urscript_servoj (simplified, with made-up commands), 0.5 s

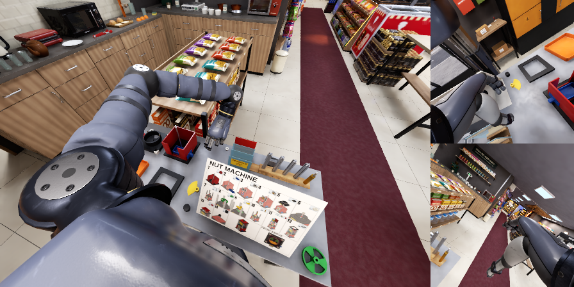R joints -2 54 40 126 85 -67 -8, 460 -371 476, 52 24 -82, 74 35 57, 96, tips 15 -12 123, 21 106 124, 4 106 125, -13 107 122, -28 104 102. L joints 87 47 -105 88 113 -102 -124, 431 294 230, -5 16 -99, 97 22 -1, 56, tips 15 -7 125, 23 -80 125, 6 -77 125, -10 -40 66, -21 -39 60. Torso joints 793. Base. Head 36 52. Camera 111 43 737, 50 36 -79, 58 -81 0
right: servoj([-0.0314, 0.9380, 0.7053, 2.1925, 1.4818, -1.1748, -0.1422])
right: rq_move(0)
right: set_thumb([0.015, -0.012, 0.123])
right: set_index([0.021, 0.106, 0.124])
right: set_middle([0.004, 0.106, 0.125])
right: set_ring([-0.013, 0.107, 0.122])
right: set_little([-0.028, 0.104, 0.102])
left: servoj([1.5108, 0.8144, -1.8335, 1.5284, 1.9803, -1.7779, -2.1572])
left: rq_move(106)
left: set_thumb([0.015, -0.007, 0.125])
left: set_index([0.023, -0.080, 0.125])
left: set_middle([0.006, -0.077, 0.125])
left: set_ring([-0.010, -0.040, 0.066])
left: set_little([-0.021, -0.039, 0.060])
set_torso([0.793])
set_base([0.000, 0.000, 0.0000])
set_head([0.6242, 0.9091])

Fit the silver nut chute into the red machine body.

right: servoj([-0.0237, 0.9484, 0.7050, 2.1890, 1.4874, -1.1771, -0.1348])
left: servoj([1.4832, 0.5720, -1.7645, 1.4503, 2.0968, -1.6576, -2.0650])
left: rq_move(172)
left: set_thumb([0.015, -0.023, 0.124])
left: set_index([0.023, -0.067, 0.125])
left: set_middle([0.006, -0.067, 0.125])
set_torso([0.788])
set_base([0.000, 0.000, 0.0007])
